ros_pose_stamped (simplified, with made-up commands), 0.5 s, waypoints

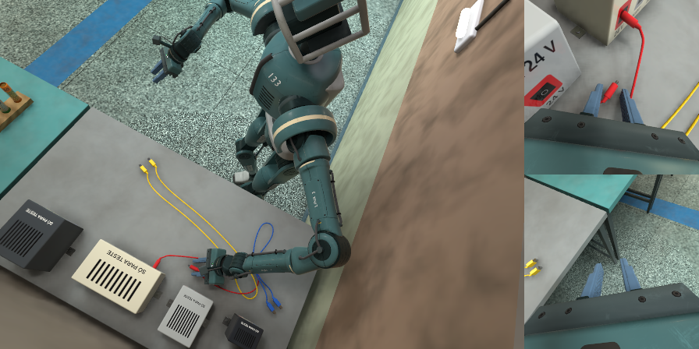R 479 -216 145, 67 8 -74, 11 -99 0, 31. L 388 503 17, 65 -12 -75, -18 -98 -1, 31. Base. Camera 364 585 1091, -23 -34 -91, -97 16 18
right_pose: {position: {x: 0.4787, y: -0.2158, z: 0.1455}, orientation: {x: -0.930, y: -0.054, z: -0.362, w: 0.020}}
right_gripper: {position: 0.0314}
left_pose: {position: {x: 0.3878, y: 0.5034, z: 0.0167}, orientation: {x: 0.931, y: -0.087, z: 0.354, w: 0.030}}
left_gripper: {position: 0.0315}
base: {forward: 0.0000, left: 0.0000, turn_left: 0.000}

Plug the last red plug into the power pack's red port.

left_pose: {position: {x: 0.3879, y: 0.5034, z: 0.0168}, orientation: {x: 0.932, y: -0.087, z: 0.350, w: 0.031}}
left_gripper: {position: 0.0005}
base: {forward: 0.0002, left: 0.0002, turn_left: 0.000}
